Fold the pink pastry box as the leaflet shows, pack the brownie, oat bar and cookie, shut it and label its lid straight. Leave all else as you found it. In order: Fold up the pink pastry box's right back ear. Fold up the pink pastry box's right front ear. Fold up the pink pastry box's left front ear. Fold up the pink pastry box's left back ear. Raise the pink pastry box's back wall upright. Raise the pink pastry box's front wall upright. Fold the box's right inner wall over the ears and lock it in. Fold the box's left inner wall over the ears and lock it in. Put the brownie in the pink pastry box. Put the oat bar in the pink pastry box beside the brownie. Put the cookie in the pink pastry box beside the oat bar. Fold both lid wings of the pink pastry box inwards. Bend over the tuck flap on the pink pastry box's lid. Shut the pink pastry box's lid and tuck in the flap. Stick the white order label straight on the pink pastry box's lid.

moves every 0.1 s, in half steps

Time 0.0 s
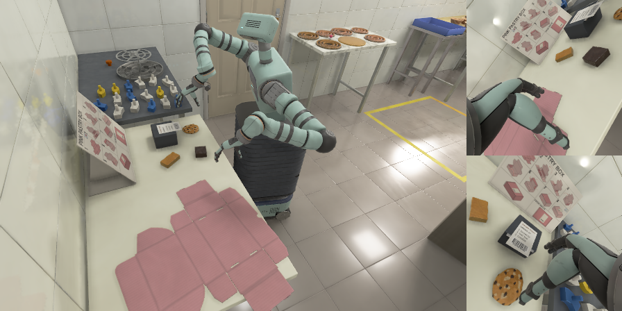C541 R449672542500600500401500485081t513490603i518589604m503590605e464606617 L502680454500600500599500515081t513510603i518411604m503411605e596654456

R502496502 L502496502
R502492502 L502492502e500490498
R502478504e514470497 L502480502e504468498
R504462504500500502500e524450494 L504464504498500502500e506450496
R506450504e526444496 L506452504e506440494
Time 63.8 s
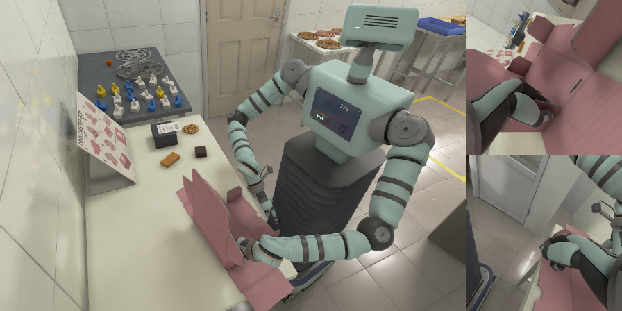C541 R542703404523596513532505406000t528568579i524593601m504533558e510657491 L514708360485598489558500419000t512468603i517459604m506459604e602650350

R498502498t500497500m500501496
R498510500498498498500m500501497
R498518502t500499500
R498524500
R498528498
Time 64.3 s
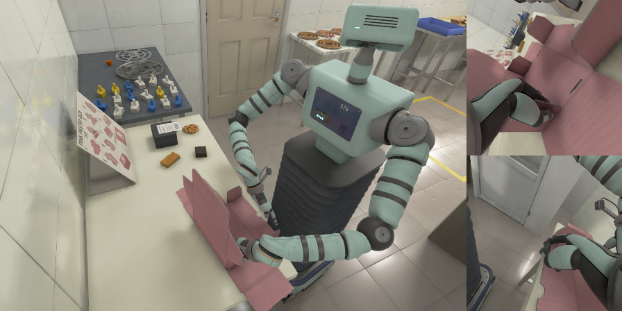C541 R542707405524596513533504406000t528565579i524593602m504534554e511658492 L514708360485598489558500419000t512468603i517459604m506459604e602650350

R498530498
R498528498
R494516496
R489504493
R487498489
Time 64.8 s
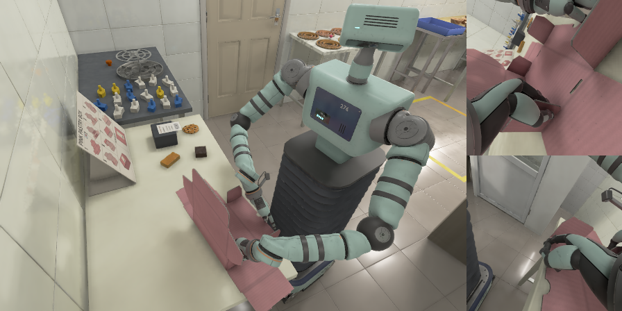C541 R541713404524596513533504406000t528565579i524593602m504534554e513660491 L514708360485598489558500419000t512468603i517459604m506459604e602650350

R485498489
R489500493
R494500496500500500500
hold
hold
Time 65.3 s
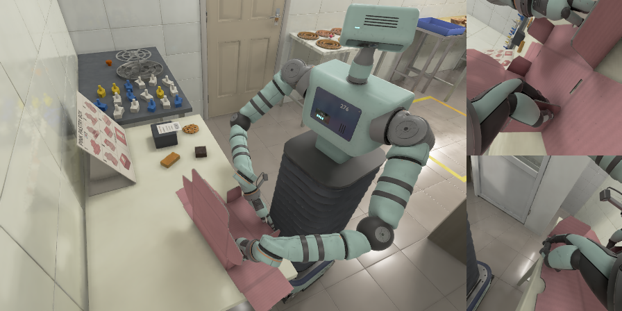C541 R539713403524596513534504406000t528565579i527591602m504534554e513660490 L514708360485598489558500419000t511468603i517459604m506459604e602650350

R498500498493502509500i497501500
R498500498487502519500
R498498498484502523500i496502500
R498498498484502523500i496502499
R498500498484502523500i495502499
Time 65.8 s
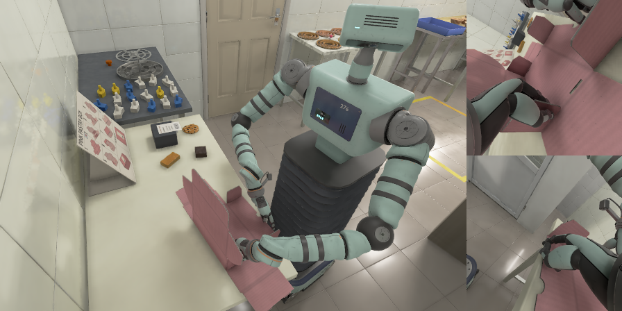C541 R539713403508600501534498406000t528565579i527591603m504534554e515662494 L514708360485598489558500419000t511468603i517459604m506459604e602650350

R498500498484502525500i495503499
R496498498484502525500
R496498498484502523500i494503499
R496494498485502519500
R496488496489502517500i493503499
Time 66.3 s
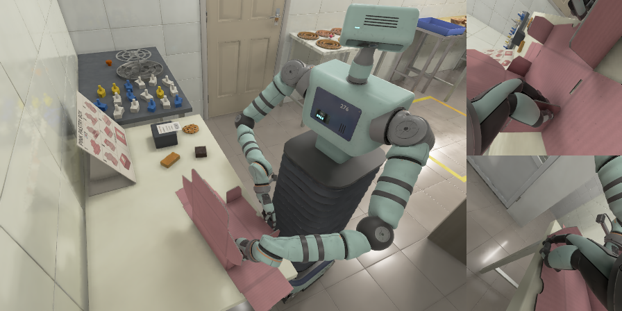C541 R539713403487598486536492407000t528565579i527592602m504534554e519667500 L514708360485598489558500419000t511468603i517459604m506459604e602650350

R496486496489502515500i493503499
R494484494489502515500
R492480495491504515500i492503499
R489478493491504513500
R487478491493504509500i491503499
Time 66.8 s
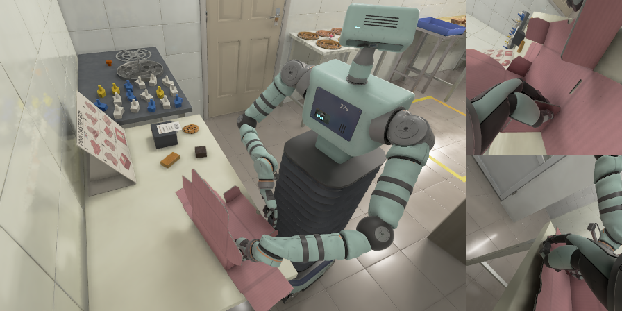C541 R538708402474594478538488408000t528565579i526592602m504534554e522669503 L514708360485598489558500419000t511468603i517459604m506459604e602650350

R485476489494504506500
R487484491496504504500i491503498
Ri490503498
hold
hold
